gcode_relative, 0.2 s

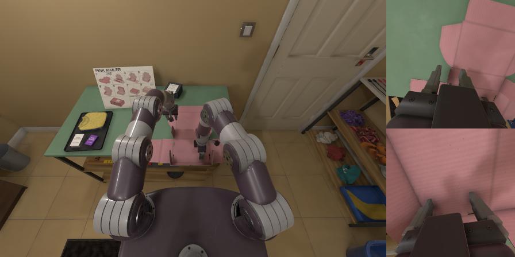R 454 -51 755, 0 0 -100, 100 0 0, 89. L 648 140 855, 17 1 -99, 1 -100 -1, 44. Base. Head 0 54. Camera 34 1 1613, 57 0 -82, 0 -100 0

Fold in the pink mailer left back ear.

T1 G91 G1 X0.0 Y0.0 Z0.0 A0.0 B0.0 C0.0 S88.5
T2 G91 G1 X-0.2 Y-1.5 Z-7.8
